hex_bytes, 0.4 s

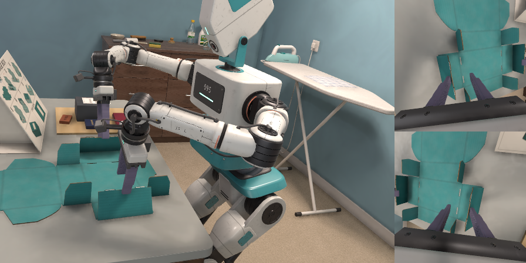R -256 534 1216, 13 94 -32, -37 34 86, 59. L -132 535 926, -14 94 31, -37 -34 86, 60. Base. Camera 625, 5 37 93, 99 -14 0

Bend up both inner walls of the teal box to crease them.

8017B98E56F97FA80A4C57FB8448E79097F68074C6800800800
